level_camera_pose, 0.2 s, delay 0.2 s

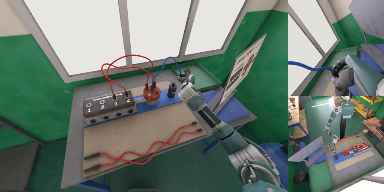R 229 450 574, -36 41 84, 91 -3 41, 12, tips 15 33 124, 24 59 125, 6 61 125, -10 43 56, -22 42 51. Base. Camera 681, 0 74 67, 100 0 0
R557612394464541584591497541012t500500500i500500500m500500500r500500500l500500500 B500500500

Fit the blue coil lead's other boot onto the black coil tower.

R554618400461539583591499543000t504525490i498487495m500488495
